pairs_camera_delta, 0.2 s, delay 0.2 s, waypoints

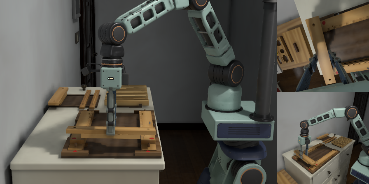R -83 104 1194, -2 99 15, 0 -15 99, 44. Base. Camera 480, 1 -97 -25

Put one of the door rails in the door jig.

position x=+2 y=+24 z=+0 rotation rx=-0.2 ry=-0.1 rz=+0.0 grip=-12 | base forward=+0 left=+0 turn_left=+0.0
